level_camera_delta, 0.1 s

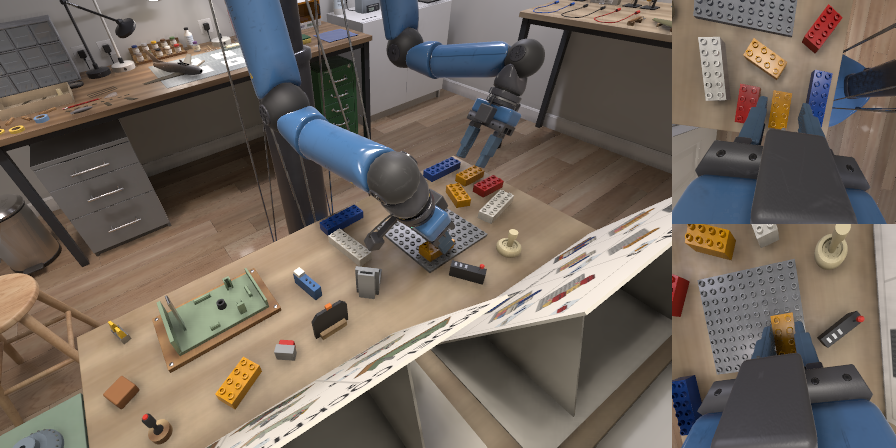R 154 494 503, 43 86 29, 56 -1 -83, 31. L 281 469 744, -42 87 -28, -55 0 84, 46. Base. Camera 530, -5 66 75, 100 8 0

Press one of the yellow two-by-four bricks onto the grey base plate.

R499518500500500502489 L501501497500500500500 B500500500
